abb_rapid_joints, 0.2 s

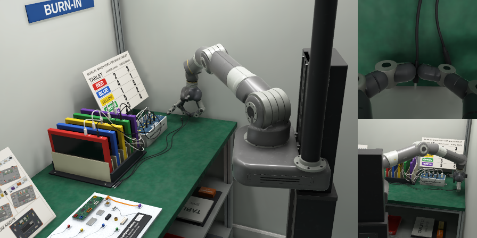R joints 57 73 -15 44 1 71 -80, 435 -675 32, 9 -3 -99, 98 -17 10, 1, tips 0 -14 158, 30 118 163, 0 10 160, -30 117 164. Torso joints 783. Base. Camera 108 1139 854, 19 -89 -41, -98 -18 -6
MoveAbsJ [56.9,73.3,-14.7,43.6,0.8,71.2,-80.0], vmax, fine, tool0;
g_MoveTo 1.1;
Set_thumb [0.0,-14.1,157.6];
Set_index [30.3,117.8,163.1];
Set_middle [0.0,10.2,159.8];
Set_ring [-30.3,116.9,163.8];
Set_torso [783.1];
Set_base [0.0,0.0,0.0];

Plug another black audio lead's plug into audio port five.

MoveAbsJ [56.9,73.4,-14.7,43.6,0.8,71.3,-80.0], vmax, fine, tool0;
g_MoveTo 0.0;
Set_thumb [0.0,-7.1,153.6];
Set_index [30.3,116.7,163.2];
Set_middle [0.0,-0.8,153.8];
Set_ring [-30.3,117.1,162.9];
Set_base [0.1,-0.1,0.0];
